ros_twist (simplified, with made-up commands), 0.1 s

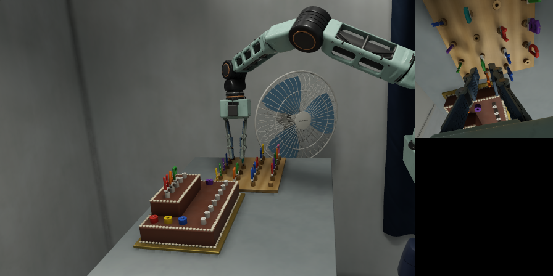R 607 -175 111, 0 17 -98, -100 -1 0, 24. Base. Camera 302 1108 539, 29 -92 -27, -96 -28 -8

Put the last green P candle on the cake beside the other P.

twist: {linear: {x: 0.003, y: 0.004, z: -0.131}, angular: {x: 0.00, y: 0.00, z: 0.00}}
gripper: {position: 0.024}
cmd_vel: {linear: {x: 0.000, y: 0.000}, angular: {z: 0.00}}
